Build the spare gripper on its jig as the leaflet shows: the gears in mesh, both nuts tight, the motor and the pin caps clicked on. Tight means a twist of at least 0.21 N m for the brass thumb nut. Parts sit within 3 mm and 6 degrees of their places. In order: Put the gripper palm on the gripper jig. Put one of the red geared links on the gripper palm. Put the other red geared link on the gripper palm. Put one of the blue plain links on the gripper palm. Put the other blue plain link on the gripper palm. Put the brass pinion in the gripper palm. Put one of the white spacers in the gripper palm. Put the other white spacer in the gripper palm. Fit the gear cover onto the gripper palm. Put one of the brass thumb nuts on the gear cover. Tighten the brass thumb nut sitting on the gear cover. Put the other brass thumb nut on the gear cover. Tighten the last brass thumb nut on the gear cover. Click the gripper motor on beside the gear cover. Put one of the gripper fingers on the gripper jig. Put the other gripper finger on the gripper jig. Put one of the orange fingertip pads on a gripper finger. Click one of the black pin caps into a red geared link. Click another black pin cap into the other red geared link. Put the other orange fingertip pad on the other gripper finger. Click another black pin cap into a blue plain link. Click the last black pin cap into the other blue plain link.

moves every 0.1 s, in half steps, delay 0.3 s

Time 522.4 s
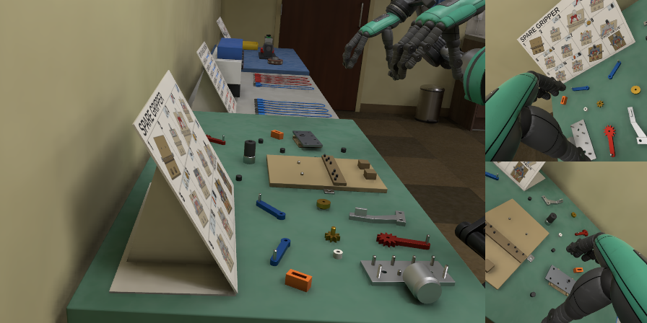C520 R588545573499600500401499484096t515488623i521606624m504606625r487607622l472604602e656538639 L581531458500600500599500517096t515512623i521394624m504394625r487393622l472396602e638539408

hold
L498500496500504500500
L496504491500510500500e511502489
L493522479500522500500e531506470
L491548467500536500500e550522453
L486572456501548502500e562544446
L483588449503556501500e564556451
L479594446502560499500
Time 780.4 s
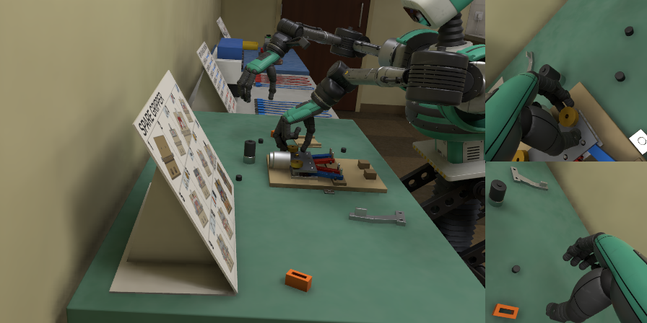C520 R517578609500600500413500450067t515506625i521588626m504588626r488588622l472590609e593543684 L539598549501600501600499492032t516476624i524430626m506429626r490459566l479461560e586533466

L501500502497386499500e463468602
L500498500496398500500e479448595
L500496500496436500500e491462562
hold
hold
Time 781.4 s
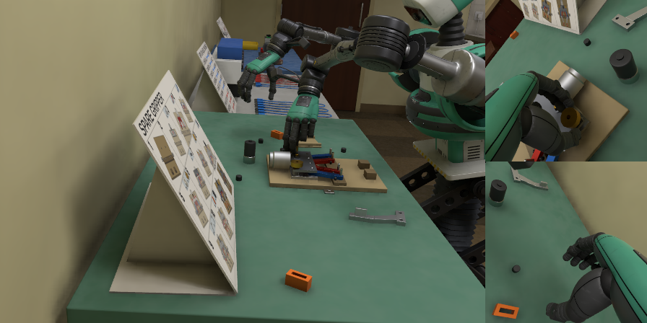C520 R517578609500600500413500450067t515506625i521588626m504588626r488588622l472590609e594543684 L538598549500600499535501594032t516476624i524430626m506429626r490459566l479461560e571524498

Lt500493500m500506500
Lt501497499i500503499m500502499
L501502502500530500500t502489496i499506498m500505497r500500499l500500499
L501502502500572500500t502481494i498510497m500509496r500500497l501500497e519486457
L500500500502602499500t502477492i498511496m500511495
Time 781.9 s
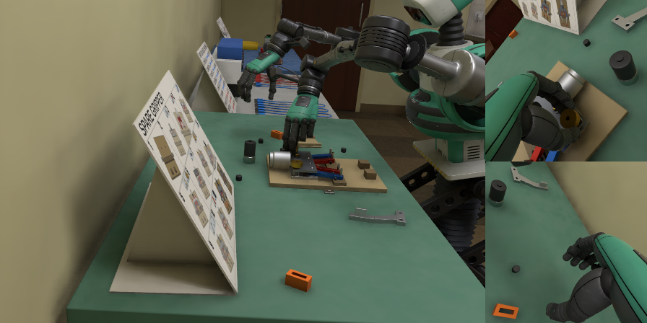C520 R517578609500600500413500450067t515506625i521588626m504588626r488588622l472590609e594543684 L538598549499600500534500594024t514473626i524434626m506434627r490459566l479461560e571524497

L500498500502612499500t502478493r500500497e543488415
L502498499501612502500i499511497r500500497l501500498
L503498501501612502500l500500498e558508404
L503498501500612500500r500500497l500500498
L502498499500612500500t501479493r500500497l500500498e563524417
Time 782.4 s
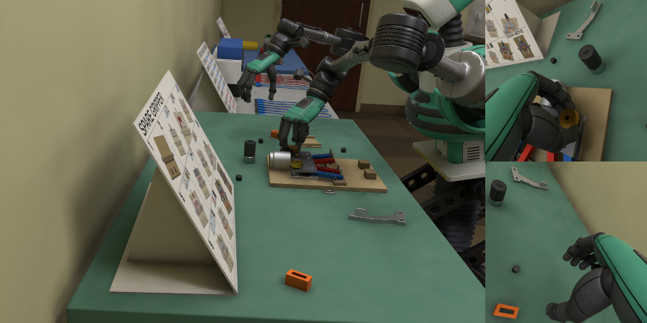C520 R517578609500600500413500450067t515506625i521588626m504588626r488588622l472590609e594544684 L538598549501600501584499555022t515472624i524436625m506435625r490459563l479461557e577522484

L502498499503604501500
L502498499502592499500r500499497l500499498
L502498499502584499500
L500498500502580499500
L500498500502578499500r499499499l500499499
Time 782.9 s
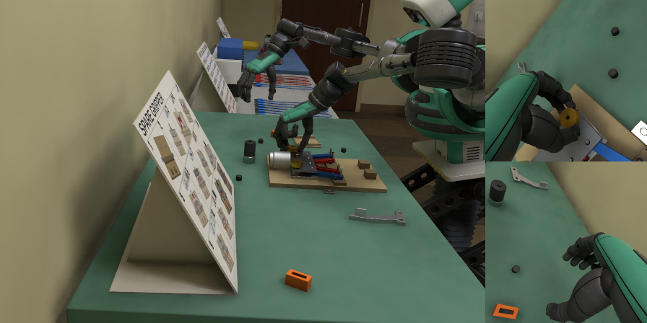C520 R517578609500600500413500450067t515506625i521588626m504588626r488588622l472590609e593544684 L538598549501600500591499459021t516472624i525435625m506435625r490460559l479461554e592526463

L500498500500578500500e486556497
L499498498501586502500e476574504
L498498496500596500500
L499498498500606500500
L500498500500612500500
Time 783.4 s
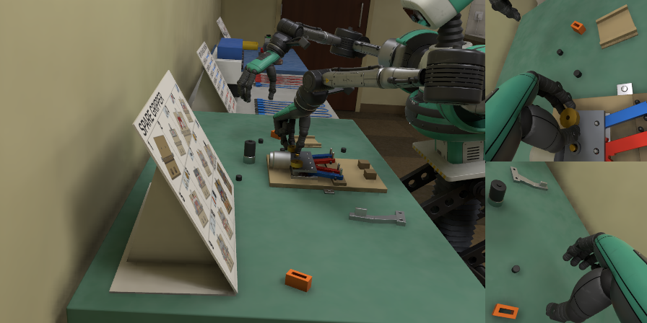C520 R517578609500600500413500450067t515506625i521588626m504588626r488588622l472590609e593544684 L539598549501600499541499409021t516472624i525435625m506435625r490458556l478459552e593535459

L499498498500614500500e436512575
L499498498500612500500
L500498500500580500500
L500498500497538499500
hold
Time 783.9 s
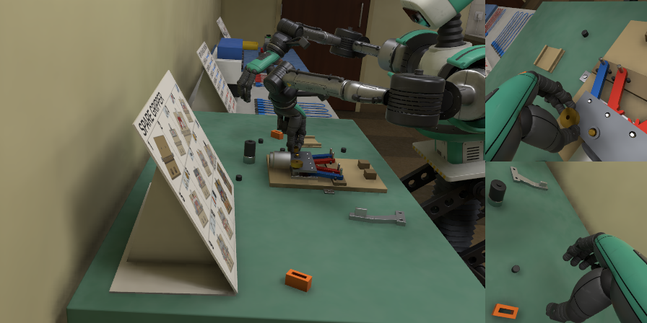C520 R517578610500600500413500451067t515506625i521588626m504588626r488588622l472590609e593544684 L538598549500600499451500413021t516471624i525435626m506435625r490458556l478459552e580545470

hold
Lt499481494i498510497m499509497r500499499l500499499
Lt500492498i499505499m500504499r500499500
Lt500501500i500499500m501500500r500501500l500501500
Lm501499500r500501500l500501501
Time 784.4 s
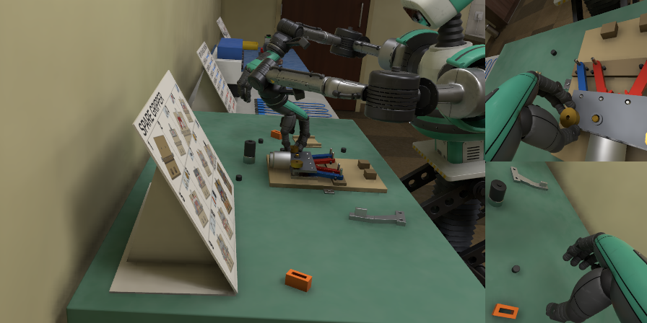C520 R517578610500600500413500450067t515506625i521588626m504588626r488588622l472590609e593543684 L538598549501600499423500436021t516471624i525435626m506435625r490458556l478459551e575546479

Lt500501500i500499500m500498500
Lt500502500i500498500
Lt500504500i500496500m500497500
Lm500496500
Lm500498500r500500501
Lt499501500r500501504l501502502
Li499500500r500501503l502503503
Lr500501506l501501505
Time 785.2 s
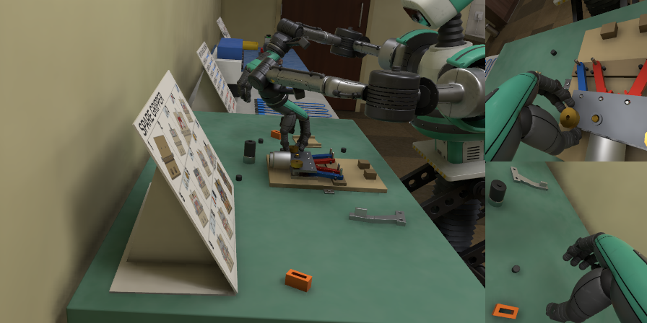C520 R517578609500600500413500450067t515506625i521588626m504588626r488588622l472590609e593543684 L538598549501600498423499436032t516477624i525429626m507429626r490459556l478459552e575546479

L500500500500498500500
L500498500500468500500r500501503l500500503e517492473
L502498499501424502500r500500502
L504498498501394502500r500500502l500500502e561488418
L504498498503386501500
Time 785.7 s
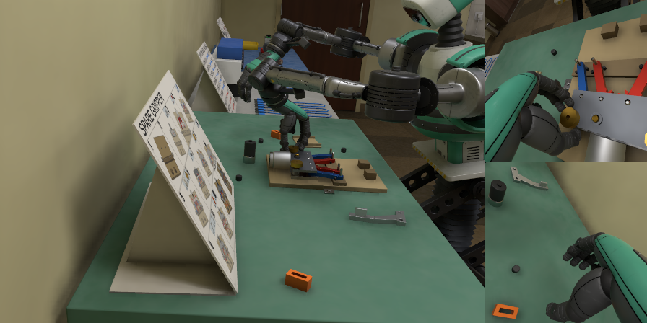C520 R517578610500600500413500450067t515506625i521588626m504588626r488588622l472590609e593543684 L538598549501600498425499434033t515477624i524429626m507429626r490460563l479461557e575546479

L503496501503390501500r500500502
L502496504502396499500e553476452
L502498504502402499500
L502498504503408501500
L502498504501414502500
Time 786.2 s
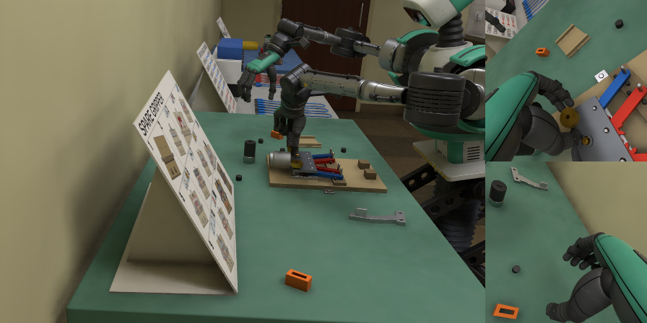C520 R517578609500600500413500450067t515506625i521588626m504588626r488588622l472590609e594543684 L538598549501600499507499400033t515477624i524429626m506429626r490460566l478461559e588543462

L503500503501414502500
L501500502498412501500e484504513
L499498503498406501500
L498498501498396501500
L501500502499390503500e436486566
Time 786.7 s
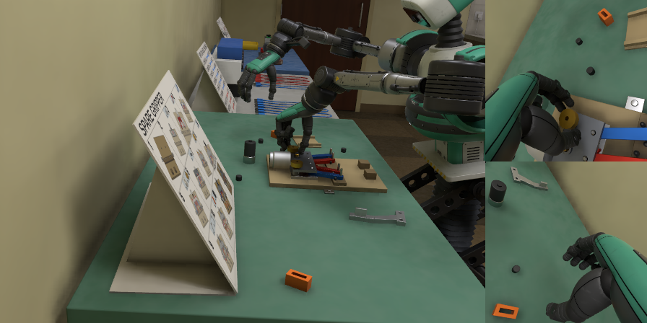C520 R517578609500600500413500450067t515506625i521588626m504588626r488588622l472590609e593544684 L539598549501600500577499436033t515477624i524429626m506429626r490460566l478461559e594537458

L499498503499386503500
L498498501498400501500e438488585
L500498500496440502500
hold
L502500499497496499500
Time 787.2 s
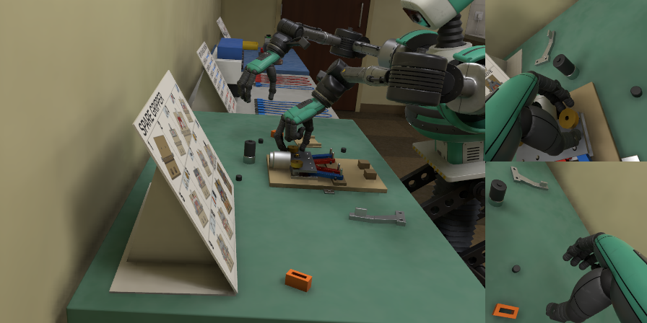C520 R517578609500600500413500450067t515506625i521588626m504588626r488588622l472590609e593544684 L538598550500600502597500526033t515477624i524429626m506429626r490460566l478461559e581536470

L500500500499500498500
hold
Lt500496500i500506500m500505500
Lt500490500i500507500m500510500
L503500501t500490500i500507499m500506499
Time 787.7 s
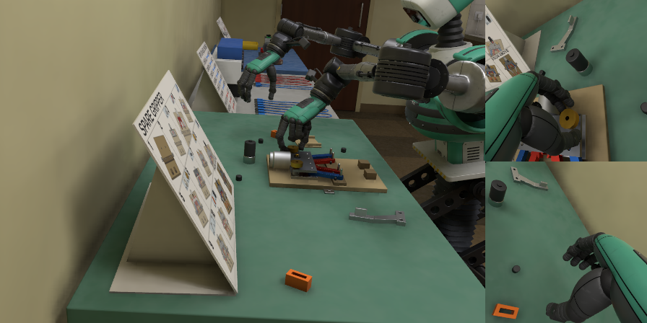C520 R517578609500600500413500450067t515506625i521588626m504588626r488588622l472590609e593544684 L538598550499600500591500542033t515477624i524429626m506429626r490460566l478461559e577535477

Lt500499500i500507499m500500499
L503500501501500497500t500493497i499506498m499506497r500500499
Lt501483494i498510497m499512496r500500497l501499498
L502500499500514500500t502481494i498510497m499513496
L504500498500554500500t502479493i498511496m500513495r500500497l501499497
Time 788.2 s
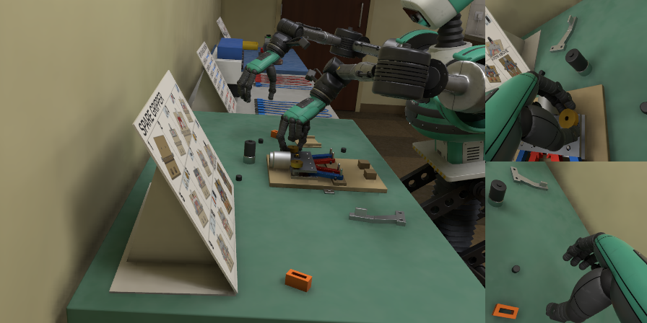C520 R517578609500600500413500450067t515506625i521588626m504588626r488588622l472590609e593544684 L538598550500600500591500542024t515473625i524435626m507432626r490460566l478461559e577535478

L504500498500592500500t502476492i498512496m500514494r500500497e555506425
L506500498500612500500t501475491i498512496m500515494r500500497l500500498
L506498498500612500500r500500497l500500498
L504498498503604501500t499476491r500500497l500500498e556506448
L503500497502596499500i498513496l500499498
